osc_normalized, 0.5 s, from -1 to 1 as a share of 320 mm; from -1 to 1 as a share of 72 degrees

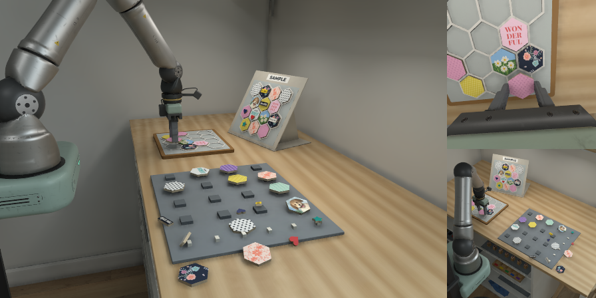R 441 258 871, 0 -1 -100, -2 -100 1, 49. Camera 264 -940 1230, 27 91 -32, 96 -29 0

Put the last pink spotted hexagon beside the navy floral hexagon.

[-0.001, 0.012, -0.036, 0.000, -0.003, 0.005, 0.22]
